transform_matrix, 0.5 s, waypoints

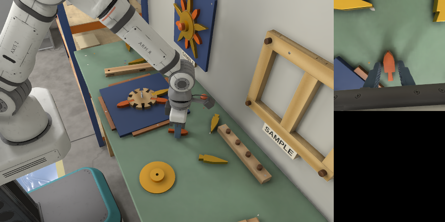R 501 -285 17, -1 0 -100, -65 -76 0, 35. Camera 192 -730 639, 36 61 -70, 86 -51 0
matrix: 0.759 -0.650 -0.007 0.501 -0.651 -0.760 0.001 -0.285 -0.006 0.004 -1.000 0.017; gripper: 0.035

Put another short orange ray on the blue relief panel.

matrix: 0.759 -0.650 -0.007 0.501 -0.650 -0.760 0.001 -0.285 -0.006 0.004 -1.000 0.018; gripper: 0.000
